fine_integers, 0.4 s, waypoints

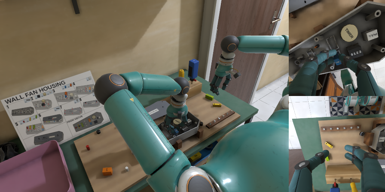R 415 -292 173, 0 1 -100, 0 100 1, 39, tips 0 -29 145, 12 28 147, -12 28 147. L 400 5 92, 3 5 -100, -44 -90 -6, 6, tips 0 13 146, 12 -9 146, -12 -13 147. Base. Camera -51 397 736, 70 -38 -60, -53 -85 -7
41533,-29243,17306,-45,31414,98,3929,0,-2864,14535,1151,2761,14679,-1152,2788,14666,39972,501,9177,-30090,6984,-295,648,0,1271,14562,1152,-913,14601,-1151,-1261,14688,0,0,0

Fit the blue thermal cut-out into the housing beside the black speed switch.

41552,-29129,17287,-30,31413,341,3941,0,-2803,14530,1152,2704,14670,-1151,2805,14664,40059,578,8352,-30218,6430,213,503,0,1172,14459,1151,-1016,14600,-1152,-1061,14588,-49,-46,-3
